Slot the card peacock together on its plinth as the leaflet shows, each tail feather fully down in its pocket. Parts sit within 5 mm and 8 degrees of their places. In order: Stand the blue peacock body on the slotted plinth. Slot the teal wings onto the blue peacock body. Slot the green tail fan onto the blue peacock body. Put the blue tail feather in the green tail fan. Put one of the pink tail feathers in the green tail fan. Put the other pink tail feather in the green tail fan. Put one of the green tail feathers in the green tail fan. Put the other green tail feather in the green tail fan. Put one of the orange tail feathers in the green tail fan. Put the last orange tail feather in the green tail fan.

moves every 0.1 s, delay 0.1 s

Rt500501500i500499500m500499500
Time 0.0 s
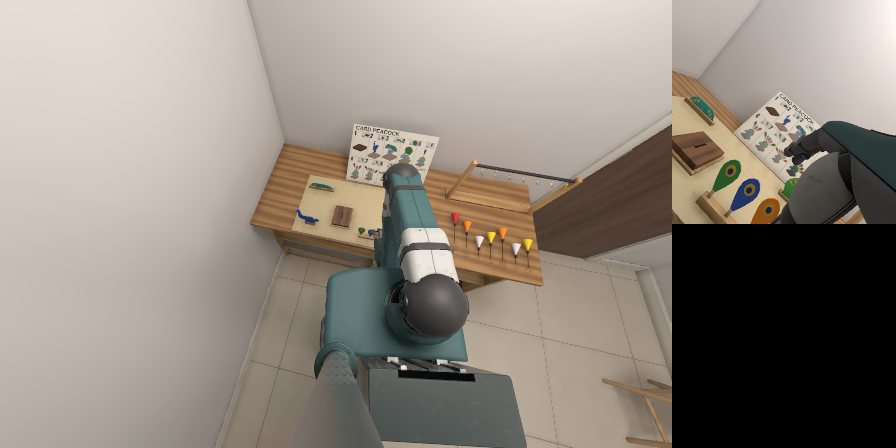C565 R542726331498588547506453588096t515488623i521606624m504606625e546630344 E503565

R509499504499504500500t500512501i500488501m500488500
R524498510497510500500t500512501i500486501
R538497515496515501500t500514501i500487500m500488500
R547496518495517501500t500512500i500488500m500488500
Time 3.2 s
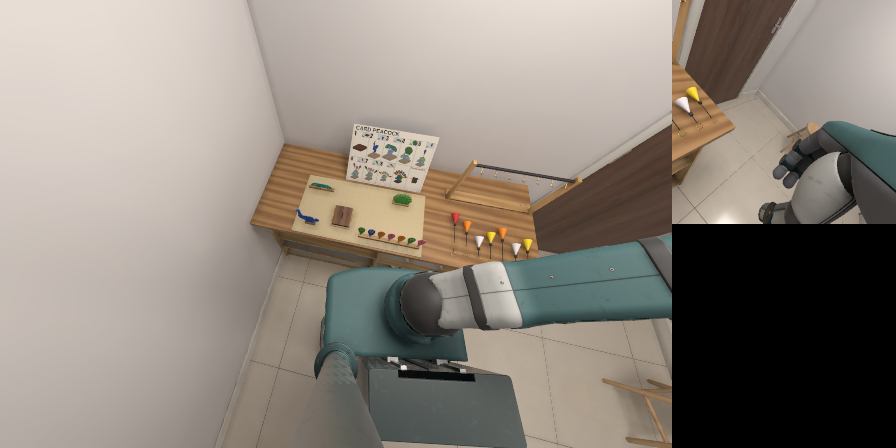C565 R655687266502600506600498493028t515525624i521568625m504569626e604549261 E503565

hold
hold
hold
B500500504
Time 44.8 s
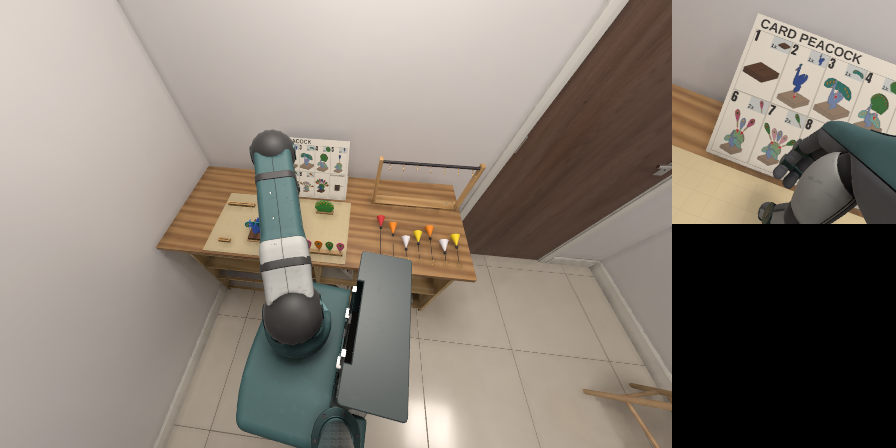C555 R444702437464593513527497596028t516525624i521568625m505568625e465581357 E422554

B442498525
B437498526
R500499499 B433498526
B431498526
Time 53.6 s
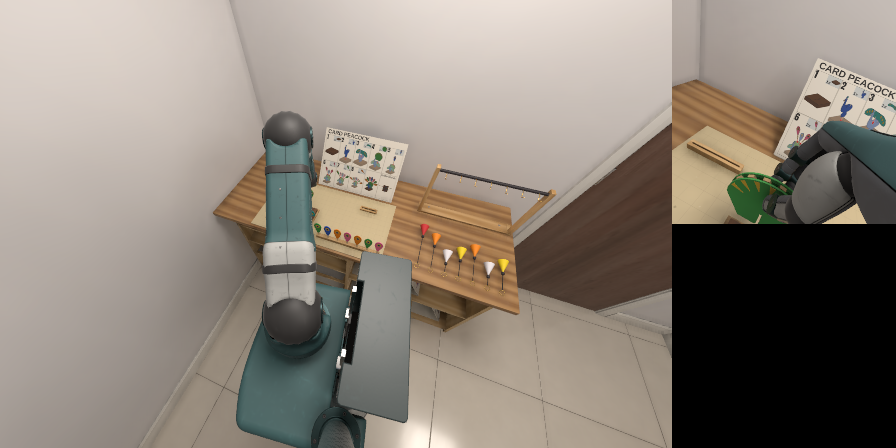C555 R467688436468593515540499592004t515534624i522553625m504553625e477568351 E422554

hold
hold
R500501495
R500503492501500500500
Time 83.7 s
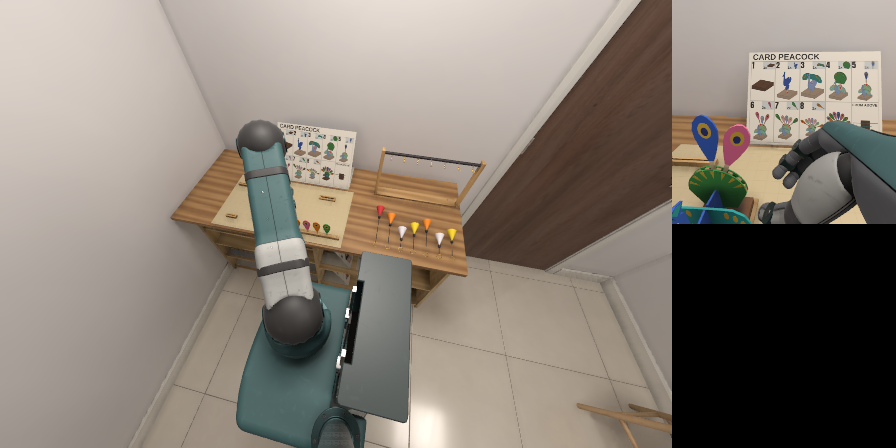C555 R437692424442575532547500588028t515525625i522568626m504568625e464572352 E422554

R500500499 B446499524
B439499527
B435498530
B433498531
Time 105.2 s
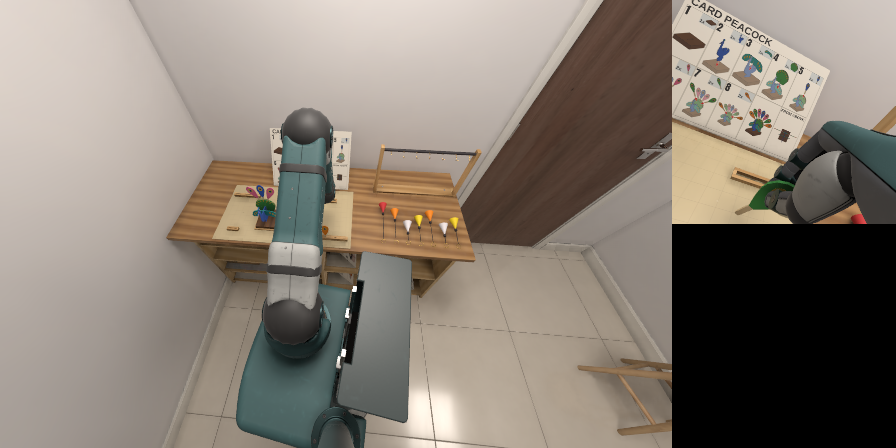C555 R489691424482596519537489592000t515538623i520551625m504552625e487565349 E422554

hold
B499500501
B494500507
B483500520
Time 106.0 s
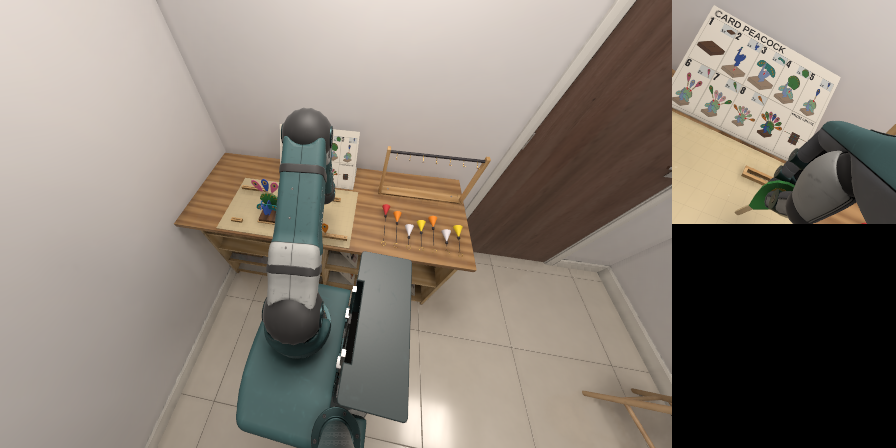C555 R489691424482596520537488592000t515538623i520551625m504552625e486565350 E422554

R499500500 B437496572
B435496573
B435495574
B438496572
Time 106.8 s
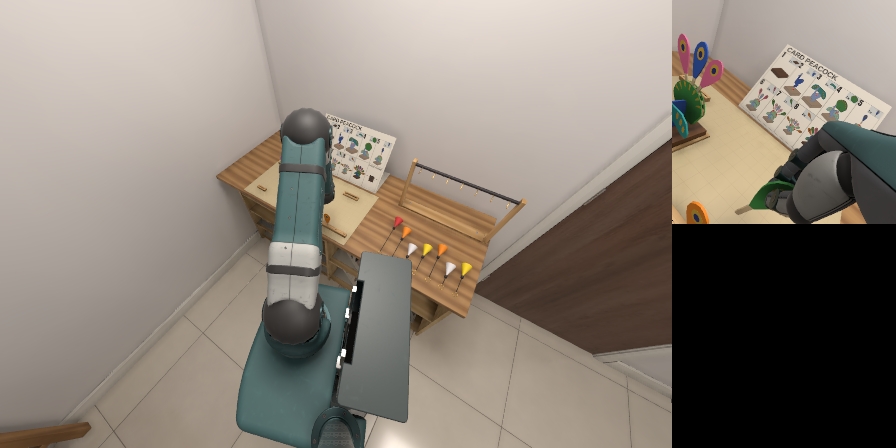C555 R488691424481596520537488592000t514538624i520551625m504552625e485565350 E422554

B485499517
R501500500
hold
hold
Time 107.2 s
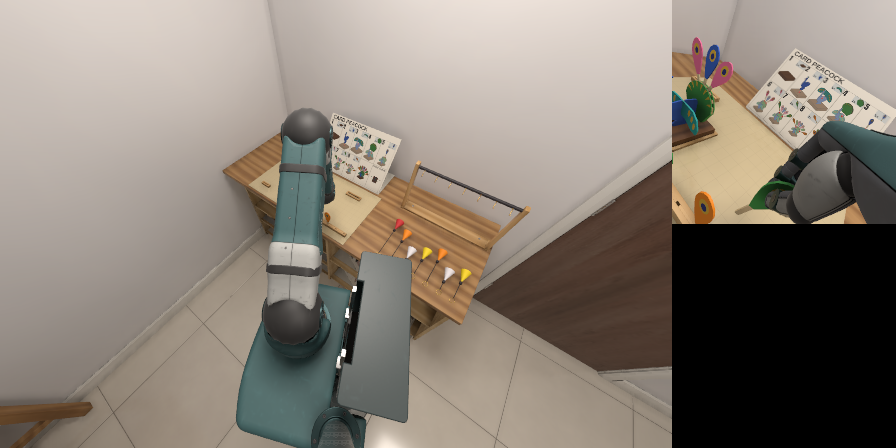C555 R489691424482596520537488592000t514538624i520551625m504552625e487565349 E422554

hold
hold
R495497514502503504500
R489494528504507509500t501512496m500497499
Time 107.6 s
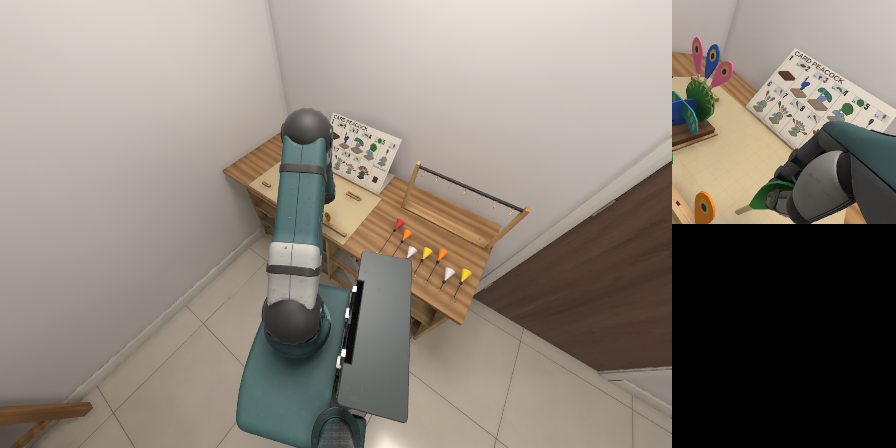C555 R489691424481596520538488592000t514538624i520551625m504552625e487565349 E422554

R486493537505509513500
R485492541506510514500
R485491542506510515500
R485491541506510515500
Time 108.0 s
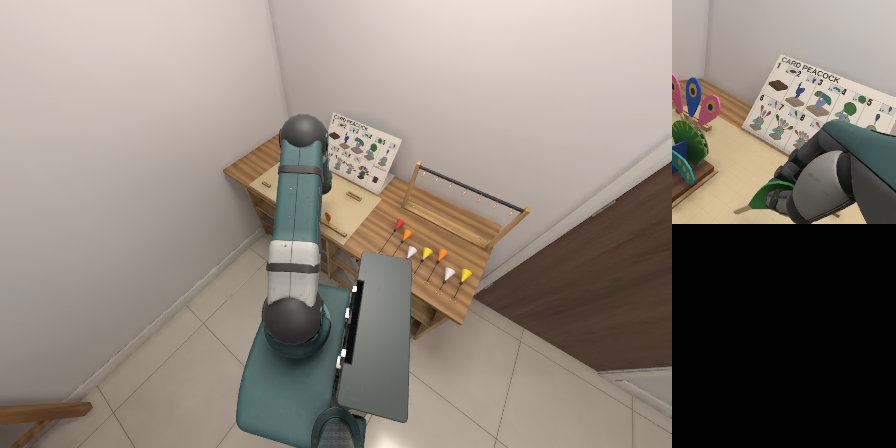C555 R483688441467589531552490585000t514538624i520551625m503552625e485570352 E422554

R485492542506510515500
R484493541506509515500
R482499535505506512500
R482505527503503507500
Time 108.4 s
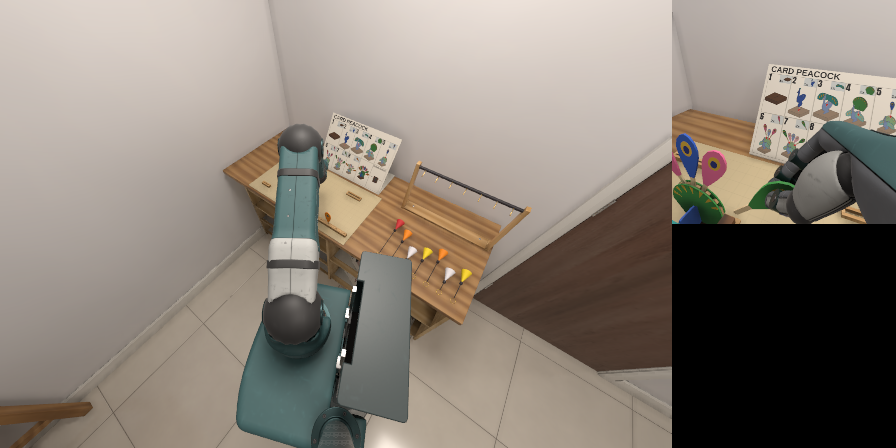C555 R475684459454578543564496577000t514538624i520551625m503552625e482577356 E422554

R489505515502501504500
R496502506
R501500500
hold
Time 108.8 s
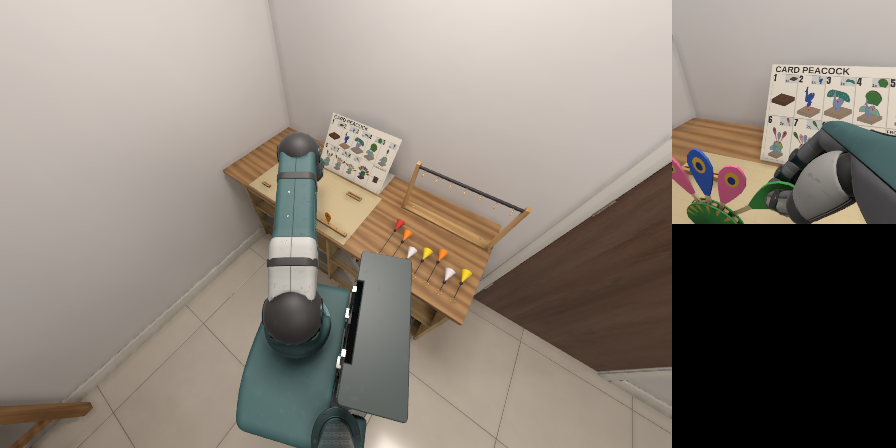C555 R471686465451575545566498575000t514538624i520551625m503552625e480584359 E422554

R501500500
R500499502498499498500
R499499503496498498500
R498501503
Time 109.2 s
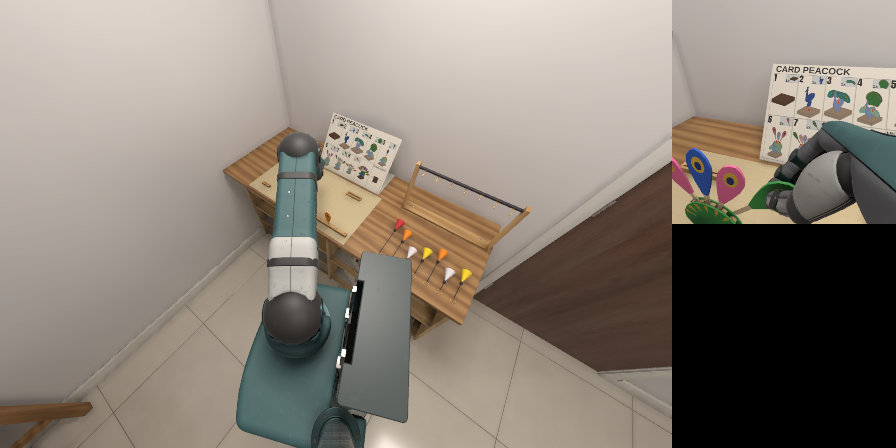C555 R472686465452576543565498576000t514538624i520551625m503552625e480584359 E422554

R497504503
R496506504500499500500
R495506504
hold
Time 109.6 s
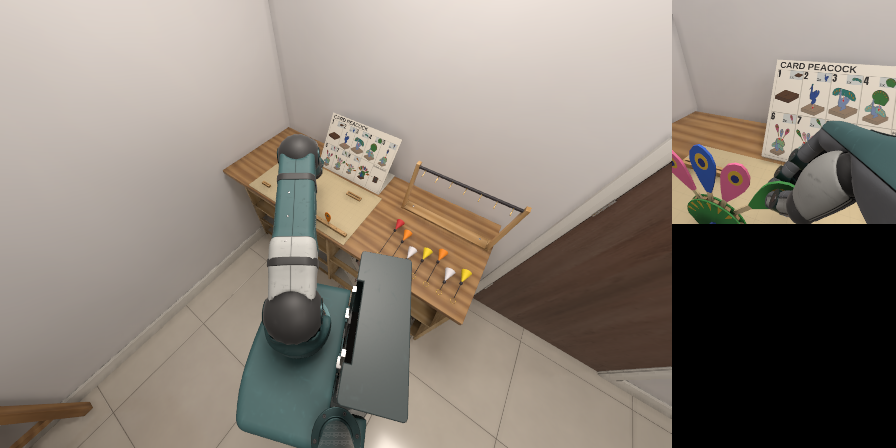C555 R470688466451577541564499577000t514538624i520551625m503552625e480586360 E422554

hold
hold
R500500500
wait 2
R501500500
hold
R501500500
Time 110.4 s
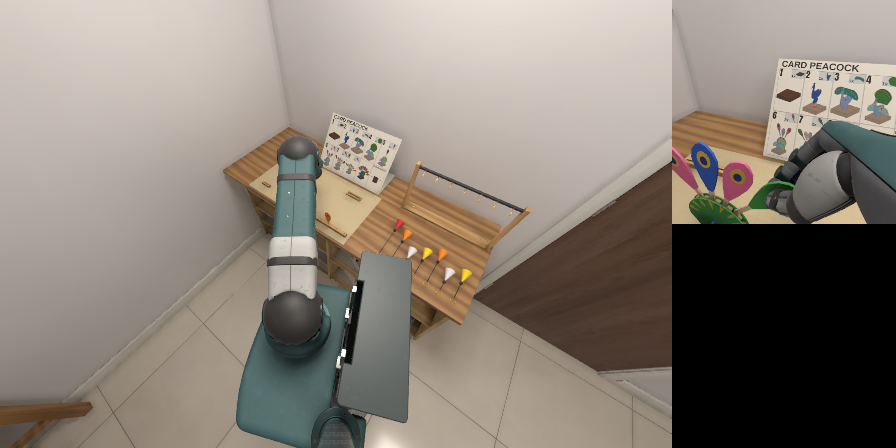C555 R470688467451577541564499577000t514538624i520551625m503552625e479587360 E422554

hold
hold
hold
Rt500511496i500492497
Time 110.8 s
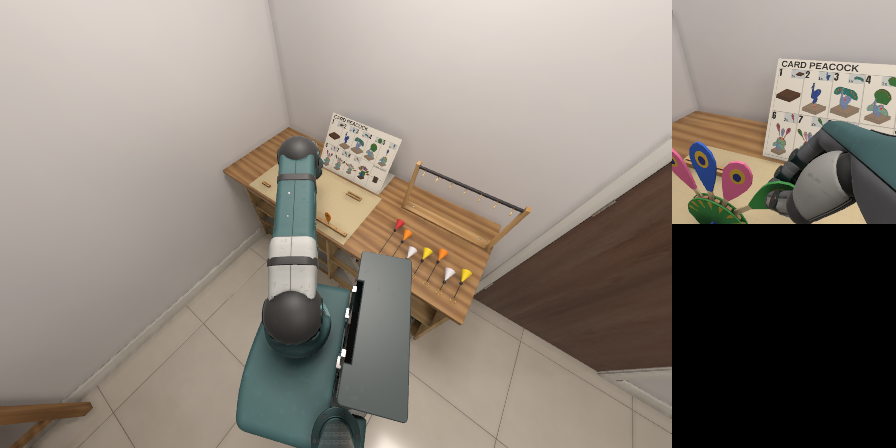C555 R470688467451577541564499577000t514538624i520551625m503552625e479587360 E422554

hold
hold
hold
R497503502
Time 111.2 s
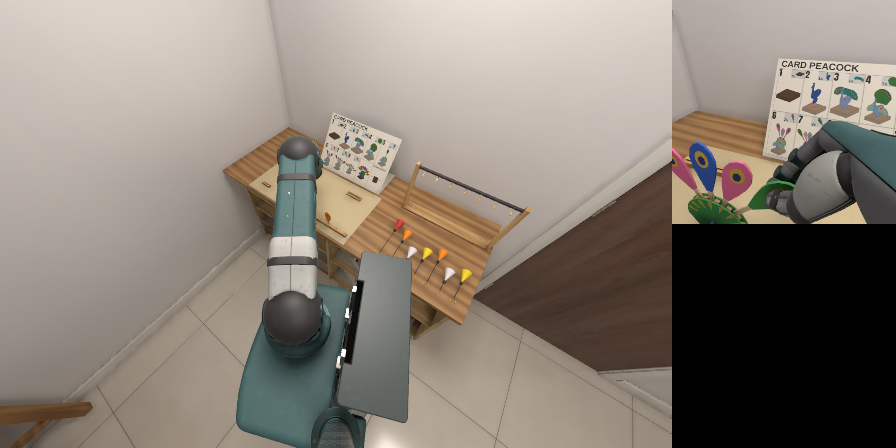C555 R470688467451577541564499577000t514538624i521551625m503552625e479587360 E422554

R494506503
R493508504499499500500
R493507504
R496504502500500501500
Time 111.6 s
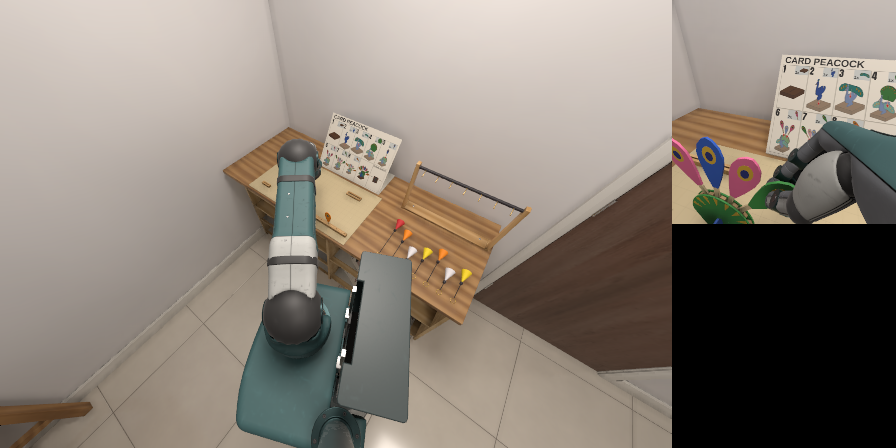C555 R468691468451577540563500578000t514538624i521551625m503552625e479589361 E422554

R498502500
hold
hold
Rt500508497i499495498m501497498
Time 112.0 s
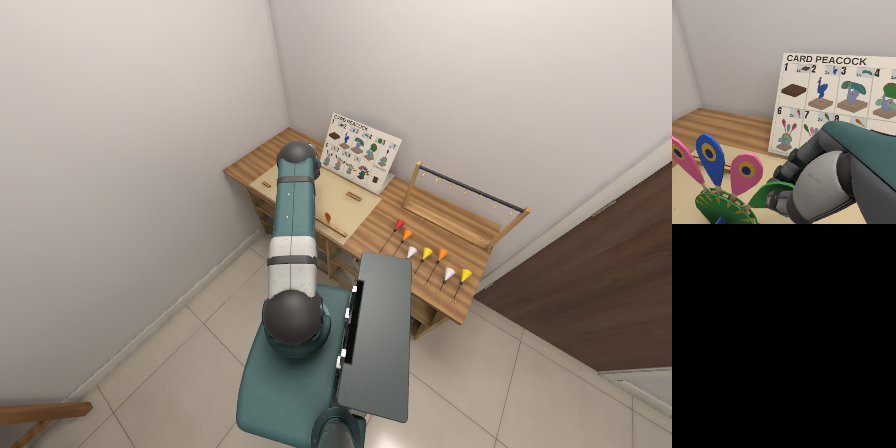C555 R467692469450577540563500577000t514538624i521551625m503552625e478591361 E422554

Rt500502499i500499499m500499499
Rt500499500i500501500m500501500
Rt500497500i500503500m499504500
Rt500495500i500506500m500507500
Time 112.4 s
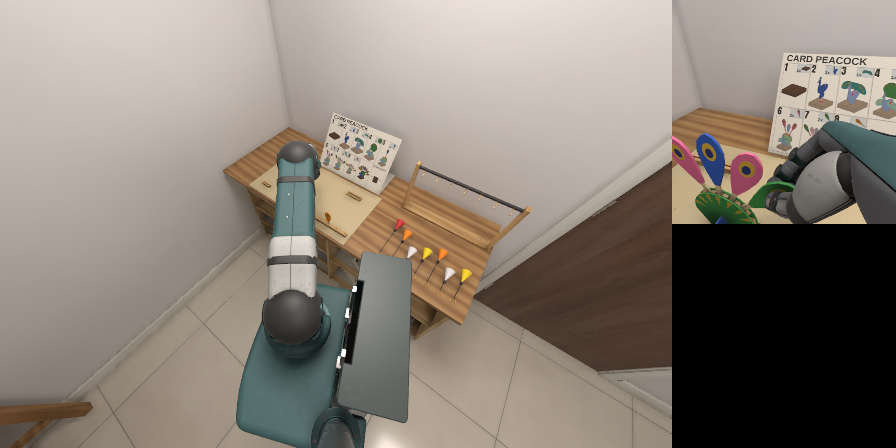C555 R467692469450577540563500577001t514537624i521552625m504553625e478591361 E422554

Rt500485500i500518500m500514500
Rt501490500i500515500m501512500
hold
R501500500i500502500
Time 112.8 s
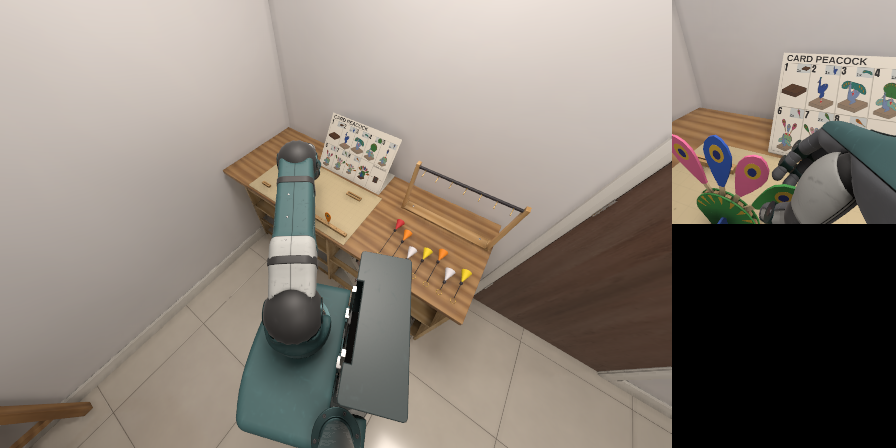C555 R467692469450577540563500577027t515525624i521567625m504567625e478591361 E422554

hold
R502497499
R508487493500501500500
R514478484500502500500
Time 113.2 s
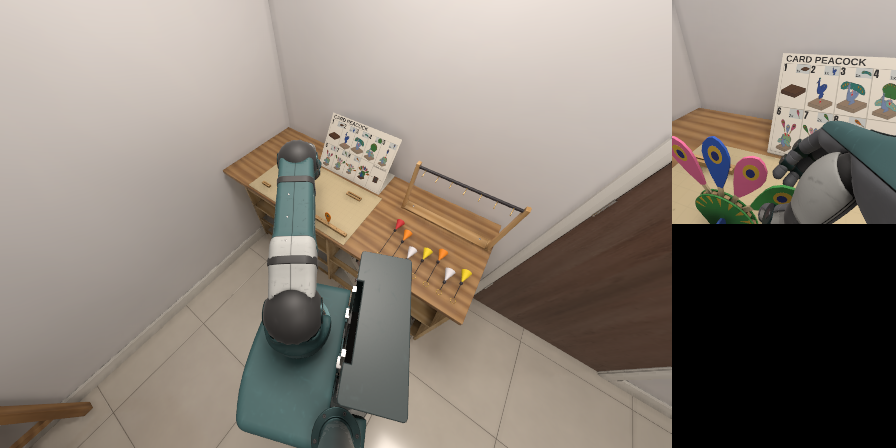C555 R468691468450577541563500577028t515525624i521568625m504568625e478591361 E422554

R514476471501502500500
R509483461501502501500
R498500457501501502500
R488518458501499502500
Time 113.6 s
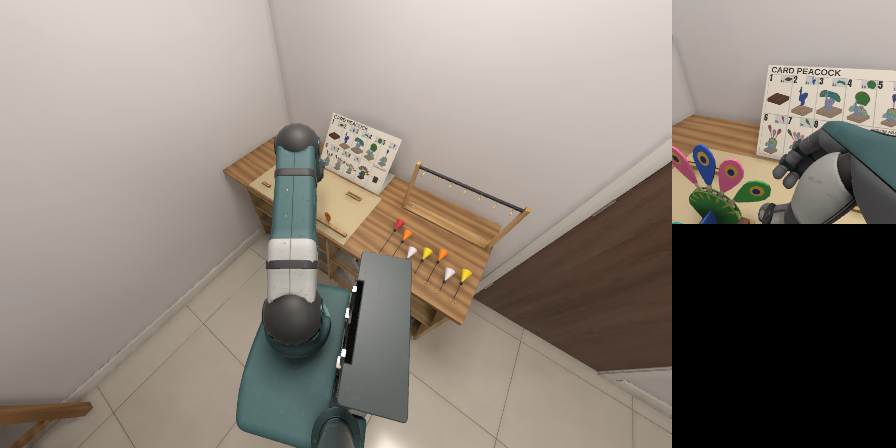C555 R472682455451576544566499575028t515525624i521568625m504568625e480577356 E422554

R482530462501498502500
R481534466501498502500
R482533470501498502500
R485527476501498501500
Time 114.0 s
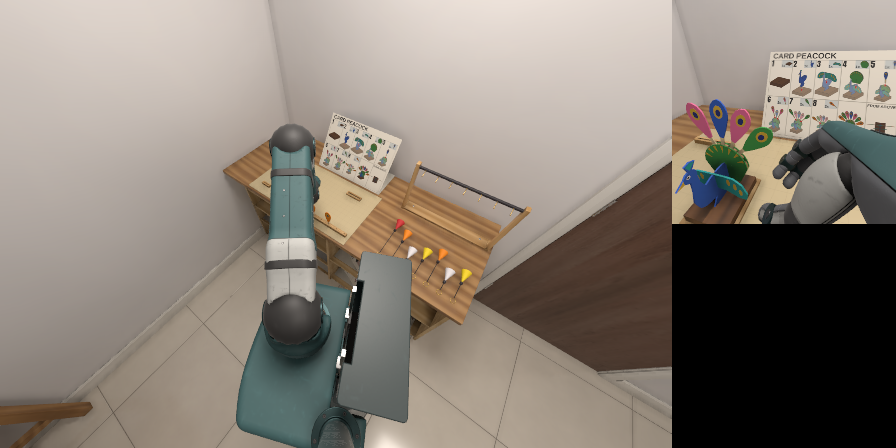C555 R465694440448573544564500577028t515525624i521568625m504568625e478577356 E422554

R491515486
hold
hold
R499500500500500500500
R498502501t500504500i500496500m500495500
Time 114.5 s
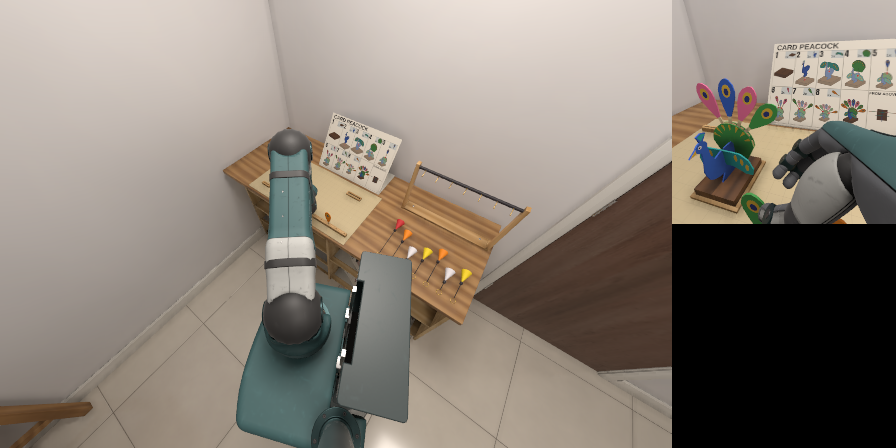C555 R462700435447573544563499578028t515525624i521568625m504568625e475581358 E422554

R492510505501499500500
R487518509501498500500i500495500m500495500
R484523511501497500500t500503500i500495500m500495500
R486520510502498500500i500495500m500495500
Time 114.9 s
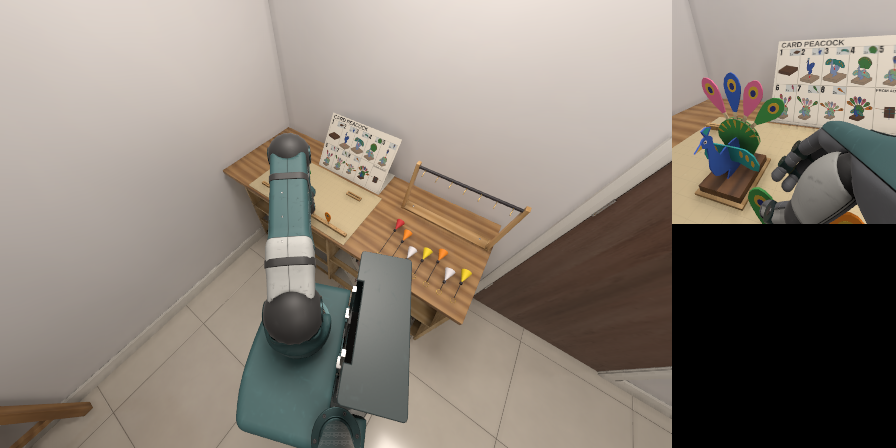C555 R459704437446572543562499579020t515528624i521564625m504563625e474586360 E422554

R491512505t500503501i500495500m500495500
Rt500503501i500495500m500495500
R500500500500500500500t500504500i500495500m500495500
Rt500506500i500495500m500495500
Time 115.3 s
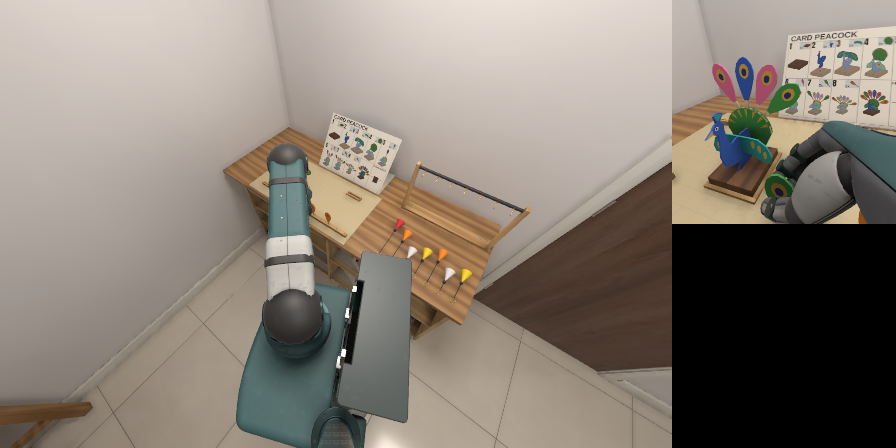C555 R455709440445571543560498580011t515531625i521558625m504557625e472593361 E422554

Rt500506500i500495500m500495500
Rt500505500i500495500m500496500
Rt500506500m500500499
Rt500504499i499497499m500498499
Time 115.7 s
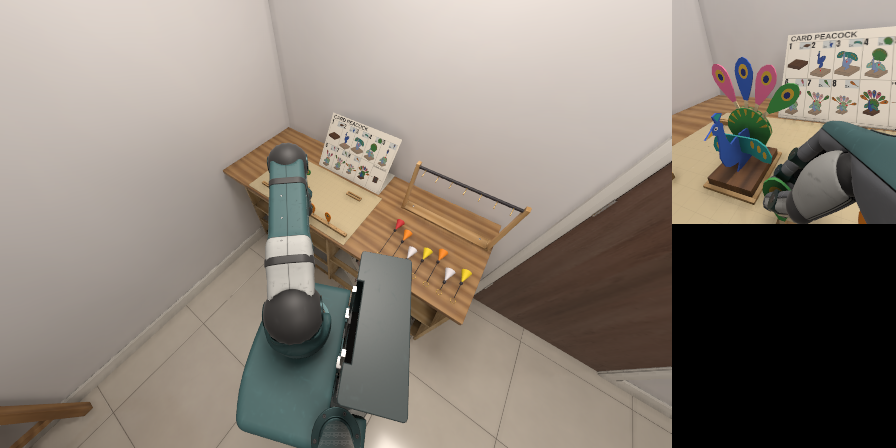C555 R455709440445571543560498580001t515537625i522553626m504553626e472592361 E422554

Rt500508497i499494497m500496498
Rt501512495i499491496m500494498
Rt501513495m500494497
hold
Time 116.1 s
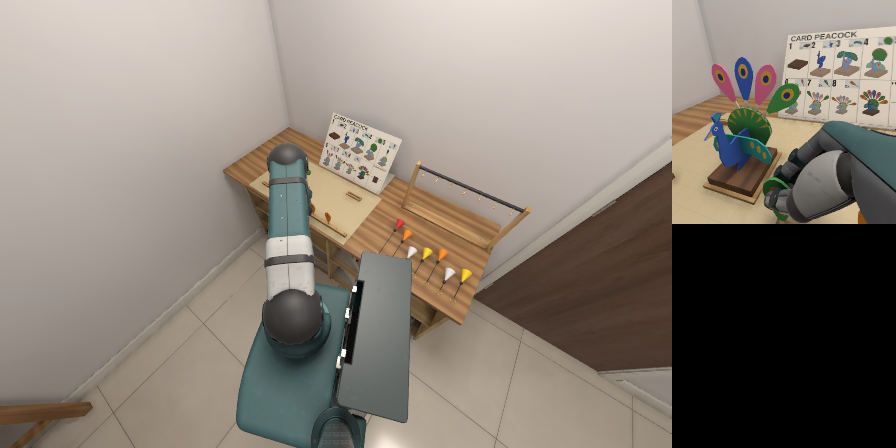C555 R455709440445572543560498580000t515539624i521551625m504552626e472592361 E422554

hold
R500497499
R500487499
R499474500500499499500
R495461501499497497500
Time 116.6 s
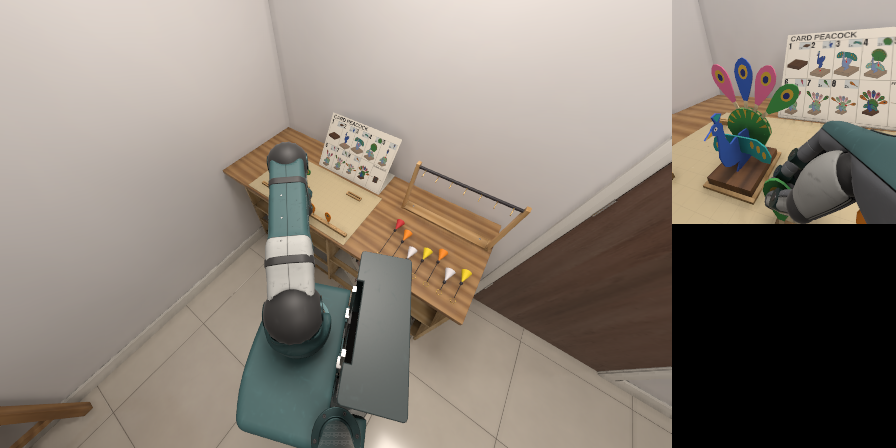C555 R455708439445572543560498580000t515539624i521551625m503552625e472591360 E422554

R492453502498495495500
R491449503498494493500
R490447502498493493500
R489446502498493493500
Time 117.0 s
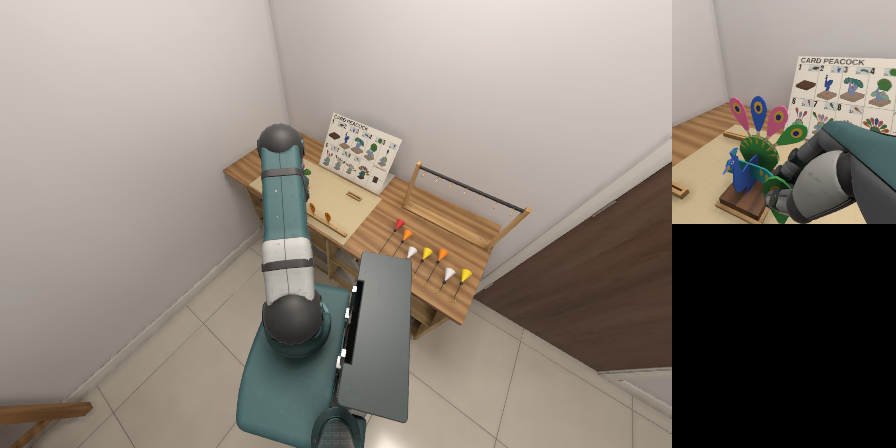C555 R453689440448576539555495584000t515539624i521551625m503552625e472574354 E422554

R489445503498493492500
R489446503498492492500
R489448503498493493500
R490452503499493494500
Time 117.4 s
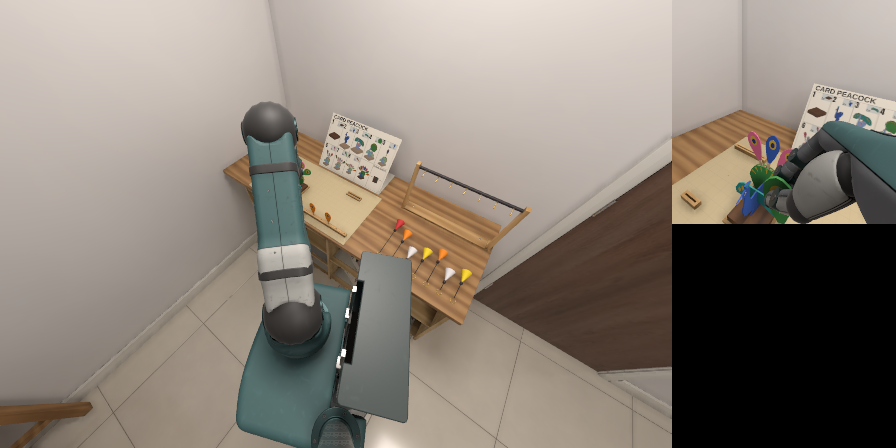C555 R449666441453583531545492589000t515539624i521551625m503552625e471558343 E422554

R491460502499494494500
R494477501
hold
hold
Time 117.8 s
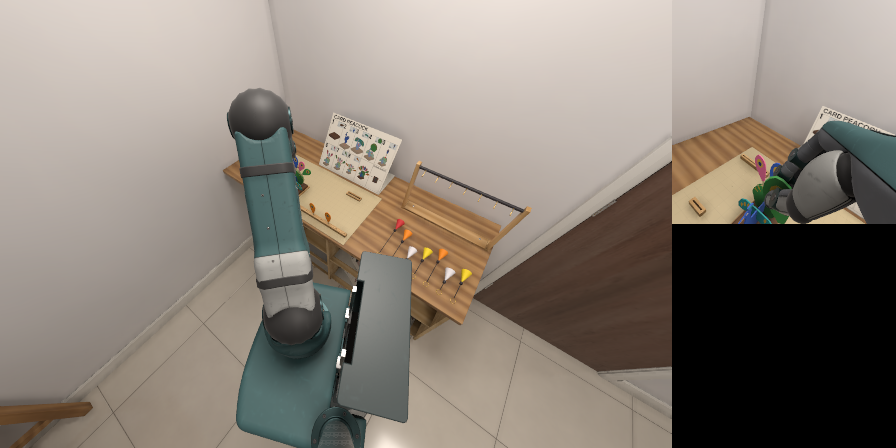C555 R446650442457586526537490592000t515539624i521551625m503552625e471551336 E422554

R499500500500500500500
R499500500 B500500499
B504500496
B510500491
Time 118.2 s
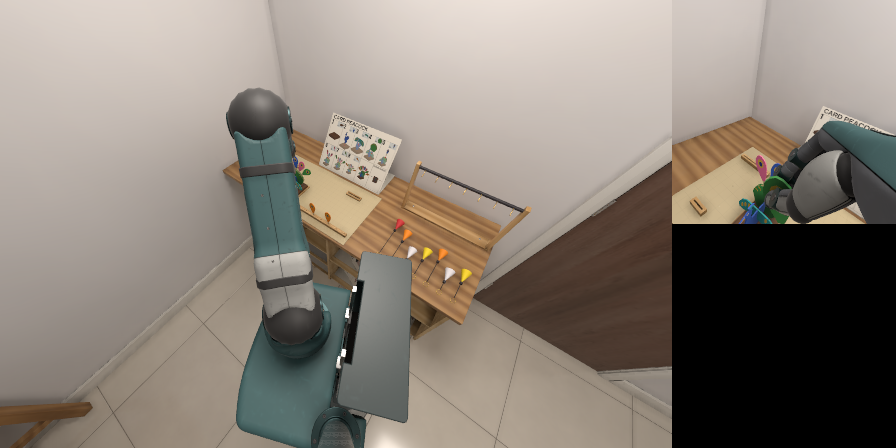C555 R446650442457586526537491592000t515539624i521551625m503552625e471550336 E422554

B518500488
B525500485
B532500482
B538500477
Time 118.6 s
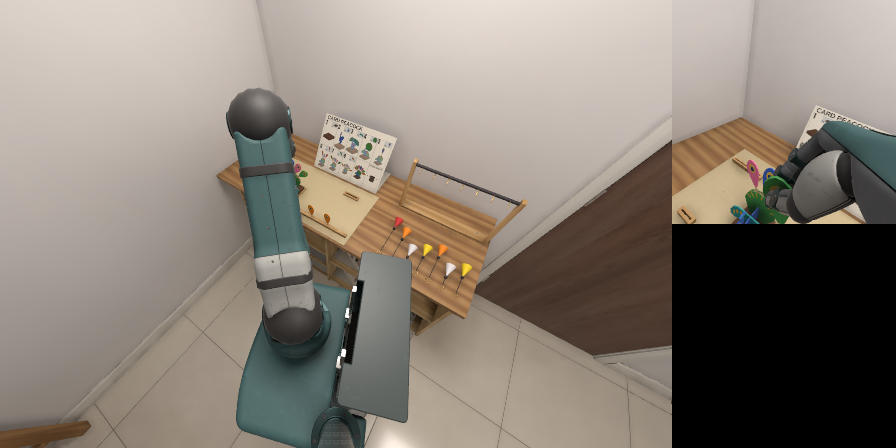C555 R446650442457586526537491592000t515539624i521551625m503552625e472551335 E422554

R500500501 B544500471
R501500501 B550499465
B555499459
B560499455
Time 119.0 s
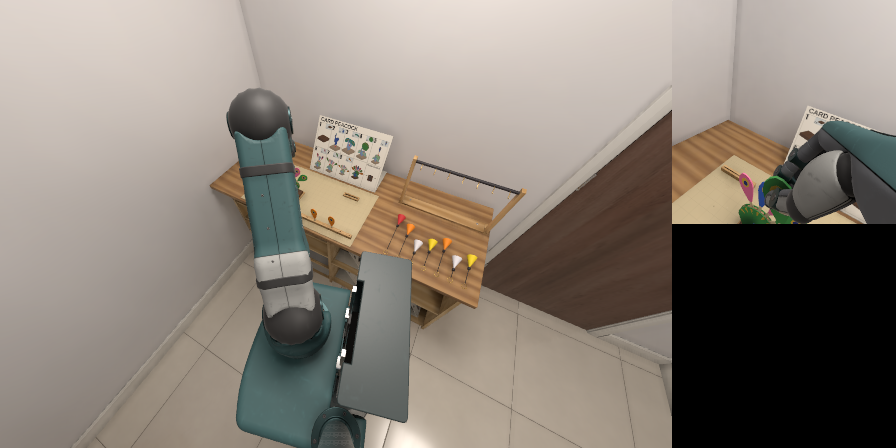C555 R446650442457586526537490592000t515539624i521551625m503552625e473551335 E422554

B563498451
B567498446
B569498444
R500501500 B571497442
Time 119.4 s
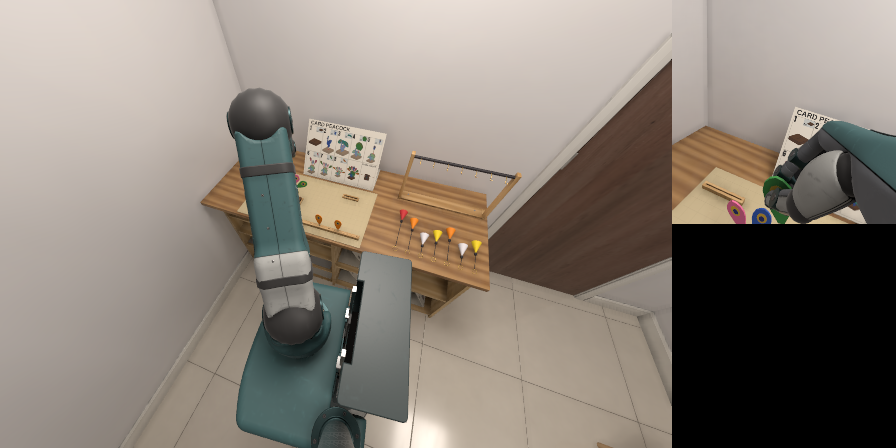C555 R446650442457586526537490592000t515539624i521551625m503552625e473551335 E422554

B573497438
B575497438
B575497438
R500500501 B573496438
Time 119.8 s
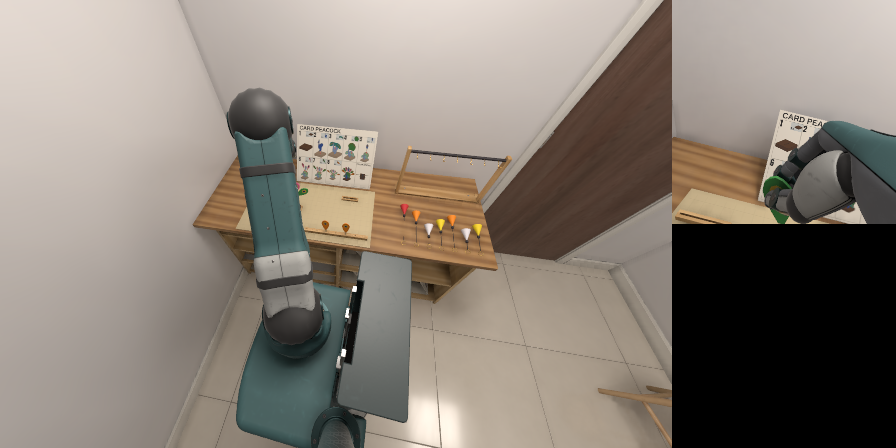C555 R446650442457586526537490592000t515539624i521551625m503552625e474551334 E422554

B571496440
B569497443
B566497446
B563497448
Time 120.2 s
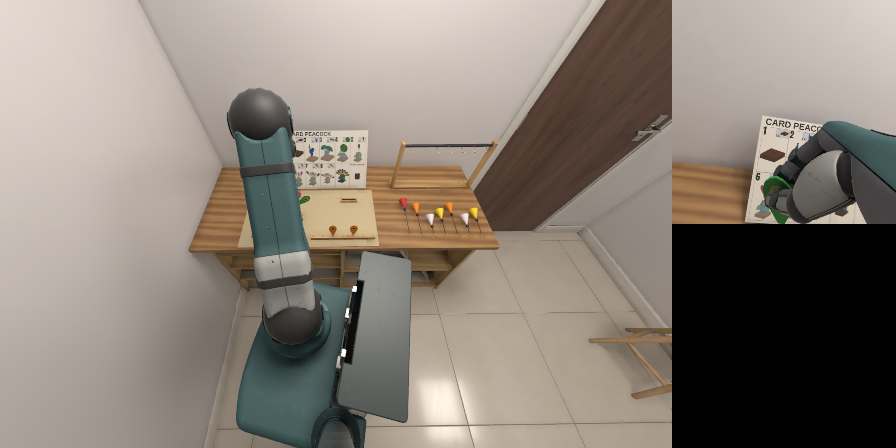C555 R446651442457587526537490592000t515539624i521551625m503552625e474551335 E422554

Ri499491496 B559497451
R500500500 B554498456
B548498461
B543498465
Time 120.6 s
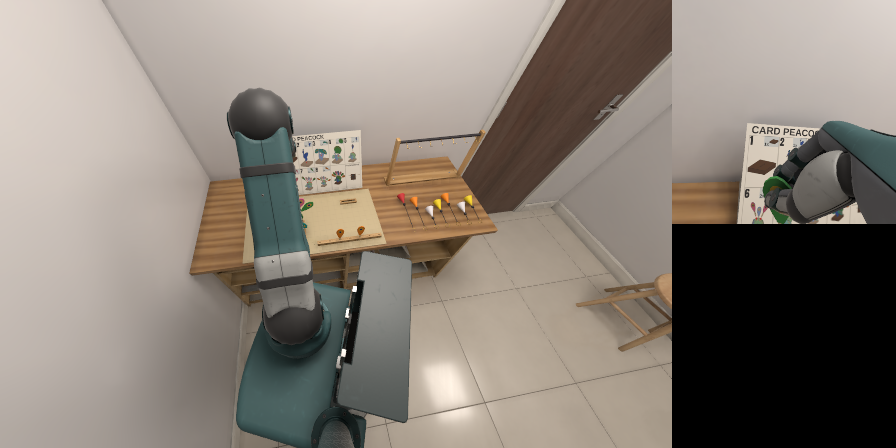C555 R446651442457587526537491592000t515539624i522551625m503552625e473551335 E422554

B537498469
B530499476
B523499483
R500499499 B516499488
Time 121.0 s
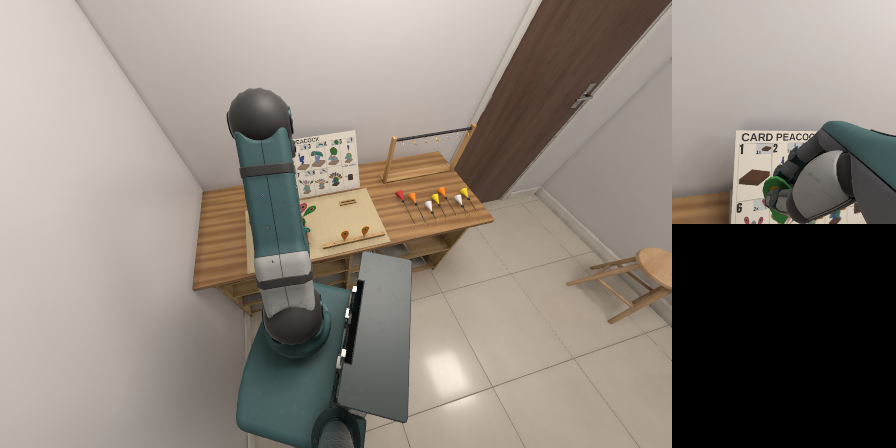C555 R446651442457587526537491592000t515539624i522551625m503552625e472551335 E422554

B509499492
hold
hold
hold
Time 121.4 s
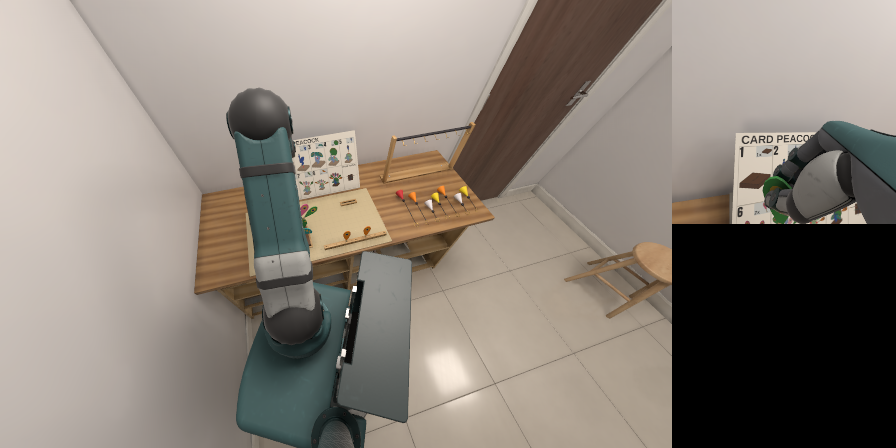C555 R446650442457586526537491592000t515539624i522551625m503552625e471551336 E422554

hold
hold
hold
hold
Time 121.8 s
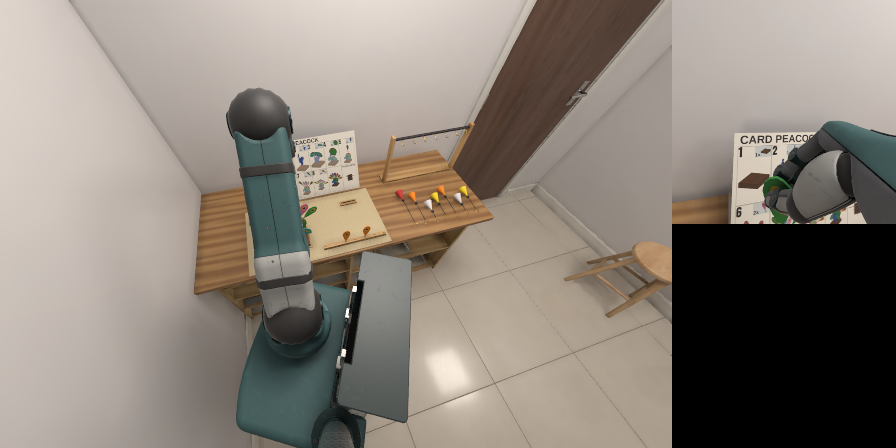C555 R446650442457586526537491592000t515539624i522551625m503552625e471551336 E422554

hold
hold
R494507489499496496500 B500500500
R488515477498491492500
R484521469497488490500
